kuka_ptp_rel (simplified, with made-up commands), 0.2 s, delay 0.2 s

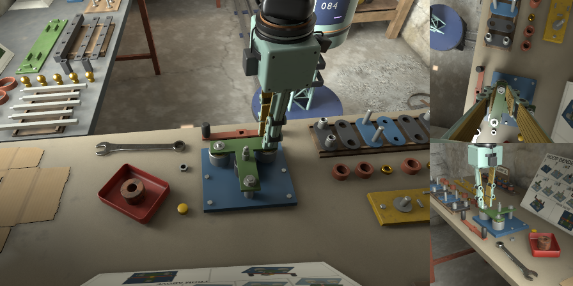R joints 26 49 99 0 32 -119, 759 -349 96, 0 0 -100, 100 7 0, 28. Torso joints 166. Camera 1179 -469 562, -65 0 -76, 6 100 -5

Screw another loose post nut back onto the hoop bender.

PTP_REL {A1 -0.01, A2 0.00, A3 -0.01, A4 -0.02, A5 0.01, A6 -0.33}
GRIP(0.2)
